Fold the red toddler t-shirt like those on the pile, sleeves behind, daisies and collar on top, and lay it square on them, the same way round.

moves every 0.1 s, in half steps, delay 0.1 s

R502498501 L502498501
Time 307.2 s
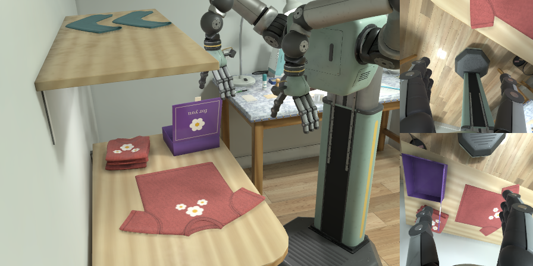C525 R507619590501600500559499419126t500425645i523574647m500574647r477574647e509527663 L563627533500600500441500581126t500576645i523426647m500426647r477426647e620532489

B502503496
B508511486
B517522472
B526532459
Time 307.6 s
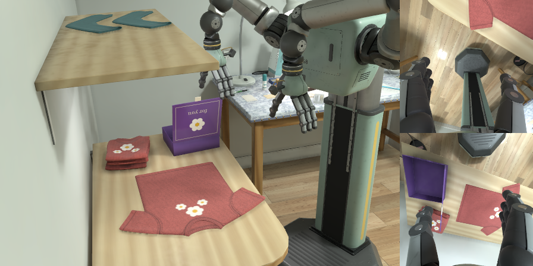C525 R506618591501600499557499418126t500425645i523574647m500574647r477574647e510527663 L561626532500600500443500582126t500576645i523426647m500426647r477426647e618532487

B532540449
B536544443
B538546439
B538545440
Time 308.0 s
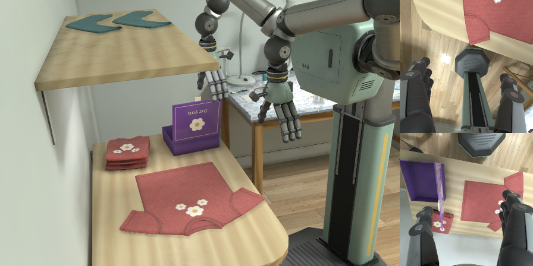C525 R502619585501600500543499410126t500425645i523574647m500574647r477574647e517527658 L546627518500600501457499590126t500576645i523426647m500426647r477426647e598533468

B535542444
B531537450
B523529461
B516520474
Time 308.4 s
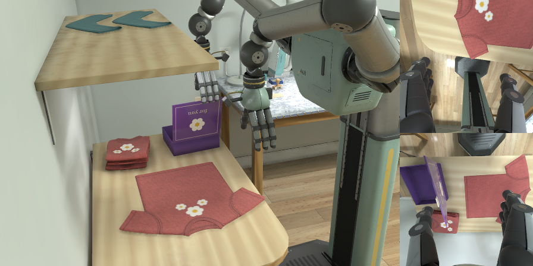C525 R496619583501600500527499404126t500425645i523574647m500574647r477574647e524527652 L529627509500600501473499596126t500576645i523426647m500426647r477426647e570532451

B507510487
hold
hold
hold
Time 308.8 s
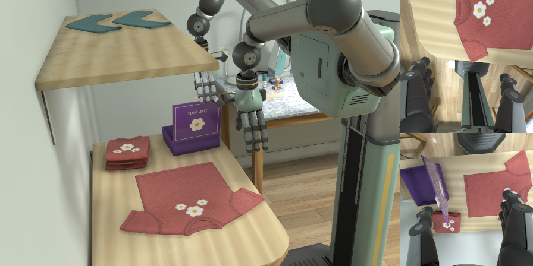C525 R496619583501600500524499403126t500425645i523574647m500574647r477574647e526527651 L526626509500600500476500597126t500576645i523426647m500426647r477426647e562532447

hold
hold
hold
hold
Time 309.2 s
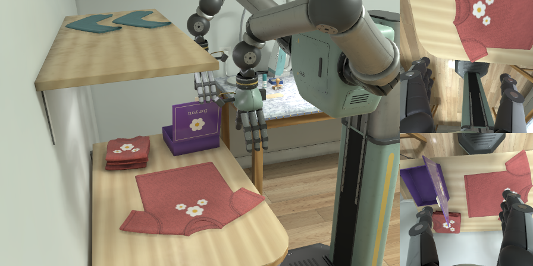C525 R496619583501600500524499403126t500425645i523574647m500574647r477574647e526527650 L526627509500600500476500597126t500576645i523426647m500426647r477426647e562532447

hold
hold
R503502493500496500500 L500504500500496500500t500499500i500501500m500501500r500501500
R503508482500490500500t500504500i500496500m500496500r500496500 L497508497500490500500t500496500i500504500m500504500r500504500
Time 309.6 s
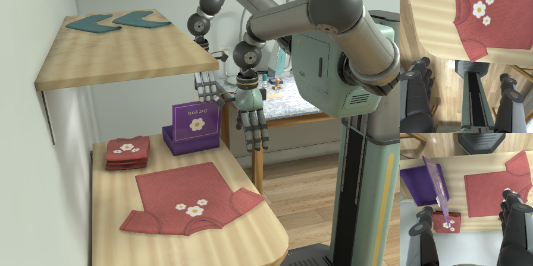C525 R496619583501600499524499403126t500425645i523574647m500574647r477574647e526527650 L526626509500600500475500597126t500576645i523426647m500426647r477426647e562532447

R504510474500486500500t500507500i500493500m500493500r500493500 L496512494500486500500t500492500i500508500m500508500r500508500
R505510470501484503500t500510500i500490500m500490500r500490500 L496514494500484500500t500490500i500510500m500510500r500510500
R506512468501482503500t500510500i500489500m500489500r500489500 L495516496500482500500t500489500i500510500m500510500r500510500
R509516467500480500500t500509500i500489500m500489500r500489500 L495516496500480500500t500491500i500510500m500510500r500510500
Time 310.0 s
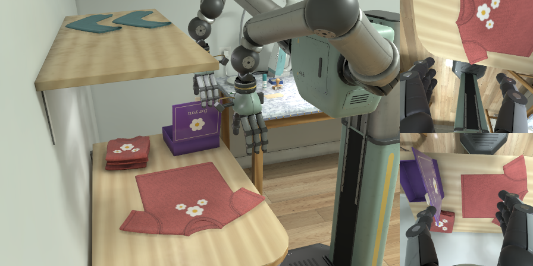C525 R496621578500600500535500406115t500433645i523565647m500565647r477565647e523527646 L525629508500600500465500594114t500567645i523435647m500435647r477435647e561534447

R506516468500478500500t500507499i500489499m500489499r500489499 L493518495500478500500t500493500i500511500m500511500r500511500
R503518469499476502500t500506499i500489499m500489499r500489499 L493520495498478499500t500494500i500511500m500511500r500511500
R501518475499476502500t500506500i500489500m500489500r500489500 L493522495497478501500t500494500i500511500m500511500r500511500
R503520482500478500500t500507500i500489500m500489500r500489500e489502474 L493522495499476502500t500493500i500511500m500511500r500511500
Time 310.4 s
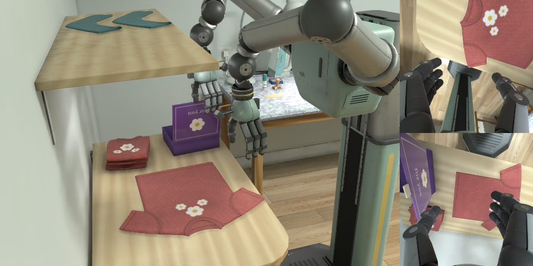C525 R497625570500600500551500414093t500441645i523552646m500552646r477552646e520527639 L523634507501600500450501586093t500559646i523448647m500448647r477448647e558537447

R501522486500476500500t500508499i500489500m500489500r500489500e490502477 L493522495500476500500t500492499i500511500m500511500r500511500
R501524487500474500500t500509500i500488500m500488500r500488500 L491522494500474500500t500492499i500511500m500511500r500511500
R498528489500472500500t500510500i500488500m500488500r500488500 L489526496499472502500t500491500i500512500m500512500r500512500
R495532490500470500500t500510500i500494500m500494500r500494500 L489530496499470502500t500490500i500511500m500511500r500511500
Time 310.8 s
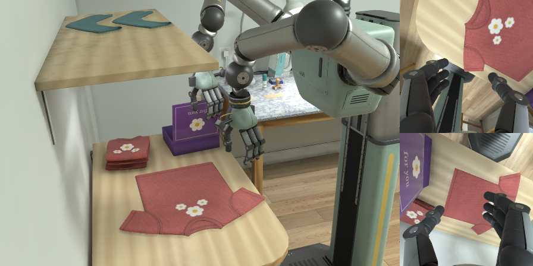C525 R497631567500600500566500425072t500449645i523539646m500539646r477539646e517528634 L520639505500600500434500575073t500551645i523460647m500460647r477460647e556541446

R495534491500468500500t500511500i500495500m500495500r500495500 L489532496500468500500t500490500i500505500m500505500r500505500
R497536492500466500500t500510500i500496500m500496500r500496500 L488532493500466500500t500490500i500504500m500504500r500504500e487520501
R495536491500466500500t500510500 L488532493499466502500t500490500e487520501
R497538492500464500500t500501500i500499500m500499500r500499500 L489534496499466502500t500497500i500501500m500501500r500501500e485524500
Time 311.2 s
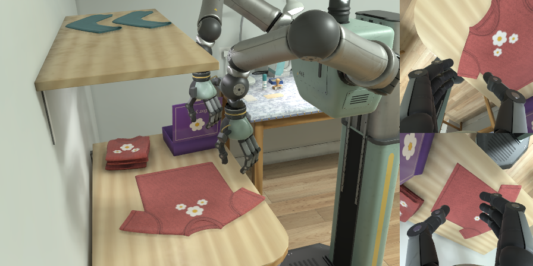C525 R495639565500600500583500444055t500460645i523532647m500532647r477532647e514531630 L517647504500600500417501556055t500541645i523468647m500468647r477468647e553545446

R496540494499466502500t500506499i500496499m500496499r500496499e481526484 L489534496500466500500t500495499i500504499m500504499r500504499e485526500
R494540493499466502500t500502500i500499500m500499500r500499500e474538490 L489534496500466500500t500498500i500501500m500501500r500501500e487526501
R494540493500468500500t500505500 L489532496500468500500t500495500
R495538496500470500500t500504499i500499500m500499500r500499500 L491532496499470502500t500495500i500501500m500501500r500501500
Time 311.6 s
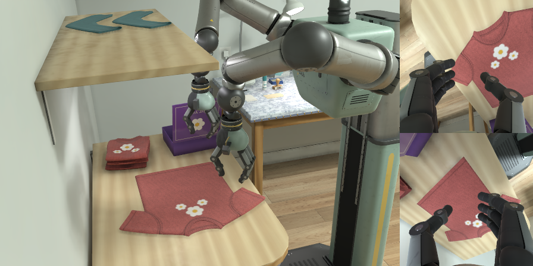C525 R494648563500600500595500468048t500464645i523530646m500530646r477530646e510537627 L514655503501600500405501532048t500536645i523470647m500470647r477470647e549551447

R497536497500472500500t500510498i500495499m500495499r500495499e482530491 L493530495499472502500t500490498i500505499m500505499r500505499
R499534497500474500500t500502500i500501500m500501500r500501500e479538498 L495528496500474500500t500498500i500499500m500499500r500499500
R499534502500476500500e482536497 L494526498500476500500i500498500m500498500r500498500
R498534506500478500500i500503501m500503501r500503501 L496526499500478500500
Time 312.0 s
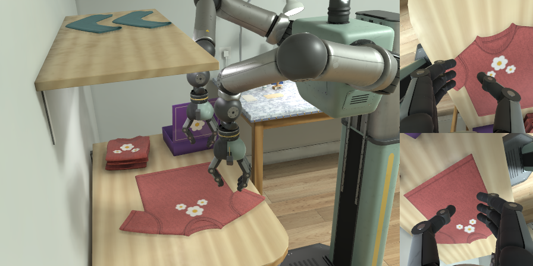C525 R493657562500600500599500489041t500470644i523528646m500528646r477528646e506543625 L512662502501600500401501511040t500530644i523472646m500472646r477472646e547556447

R496534509499478502500e487532499 L496526499499478502500
R496534509499478502500e486538509 L496526499499478502500
R497534514500480500500e488534508 L496526499500480500500
R495536517500480500500 L496526499500480500500
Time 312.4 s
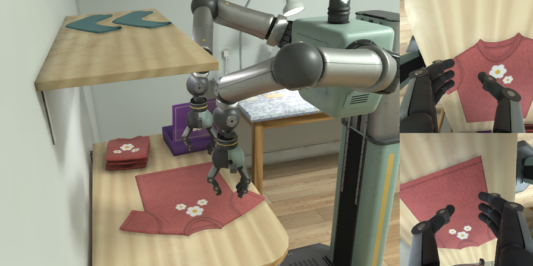C525 R492665564500600500600500505045t500468645i523531647m500531647r477531647e503550626 L511668501500600500400500495044t500531645i523470647m500470647r477470647e545561447

R495534517500480500500 L499524497500480500500
R496530516500482500500e493528508 L499522497499484502500
R497528514500486500500e491532512 L498520499499486502500
R497524514500488500500e493530512 L500516500500486500500
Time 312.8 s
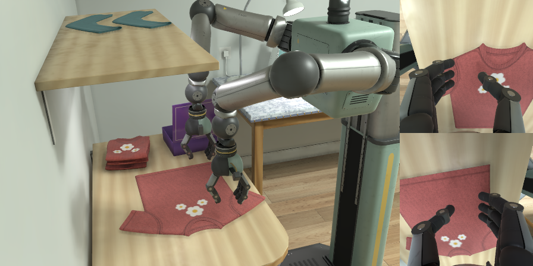C525 R490672568500600500598500520045t500468645i523531647m500531647r477531647e501556627 L510673501500600499402500481044t500532645i523470647m500470647r477470647e544565447

R500518511500490500500 L498512499502490501500
R502512507500492500500 L500508500502492501500
R500504504 L503504499
hold
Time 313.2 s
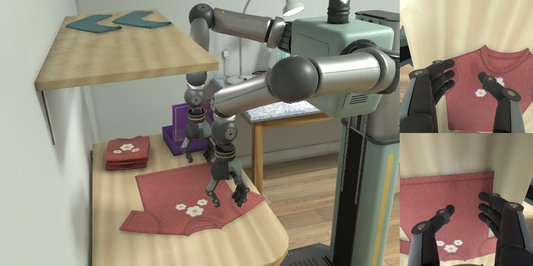C525 R490676570500600500596500526045t500468645i523531647m500531647r477531647e500560629 L509676501500600500404500473044t500532645i523470647m500470647r477470647e544568447

L502498501
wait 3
R503496499
hold
L504496500
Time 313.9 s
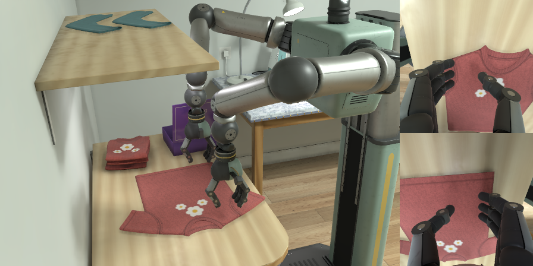C525 R490676570500600500596500526045t500468645i523531647m500531647r477531647e500560629 L509676501500600500404500473044t500532645i523470647m500470647r477470647e544568447

hold
L502498501
hold
R501502503 L502502501
R502508505 L500508500
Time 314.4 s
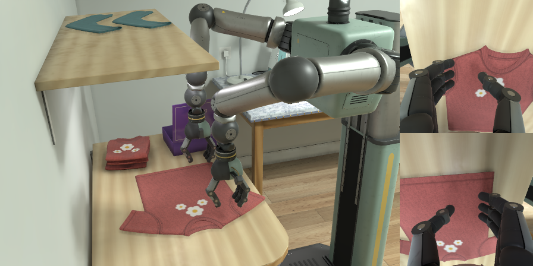C525 R490676570500600500596500526045t500468645i523531647m500531647r477531647e500560629 L509676501500600500404500473044t500532645i523470647m500470647r477470647e544568447

R502514507 L499516502
R498520510e496522505 L499520502
R497524512e496530511 L497522501
R500524511e496534511 L497524501
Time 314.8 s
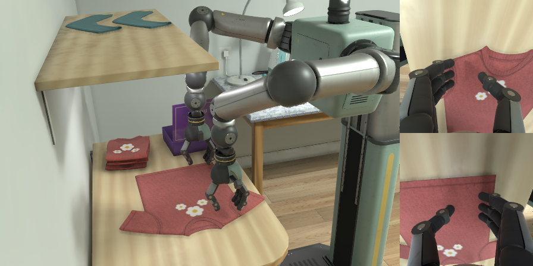C525 R489680572500600500597500526045t500468645i523531647m500531647r477531647e500563630 L509680501500600500404500473044t500532645i523470647m500470647r477470647e543570447

R501520509e496530509 L499522502
R500518506e497520503 L499518502
R500514504e498508499 L502514501
R501510503 L502510501
